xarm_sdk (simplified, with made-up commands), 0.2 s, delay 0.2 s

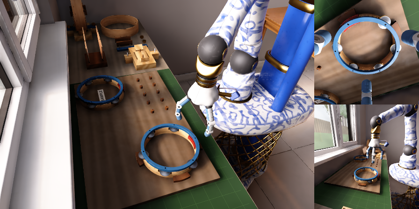R 370 230 219, 1 1 -100, 85 52 1, 107, tips 0 -62 146, 53 30 147, -53 30 147. Base. Camera 667 697 758, -23 -71 -67, -95 30 1
arm.set_servo_cartesian([370.0, 230.3, 218.5, 179.3, 0.1, 121.6])
arm.set_gripper_position(638)
arm.move_thumb(0.0, -61.9, 146.4)
arm.move_index(52.9, 30.3, 146.7)
arm.move_middle(-53.1, 30.4, 146.8)
base.move(0.0, 0.0, 0.0)

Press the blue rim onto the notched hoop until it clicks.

arm.set_servo_cartesian([356.4, 237.7, 232.9, 179.7, -0.1, 121.6])
arm.set_gripper_position(643)
arm.move_thumb(0.0, -61.8, 146.3)
arm.move_index(53.5, 30.6, 146.7)
arm.move_middle(-53.7, 30.7, 146.7)
base.move(0.0, 0.1, 0.0)
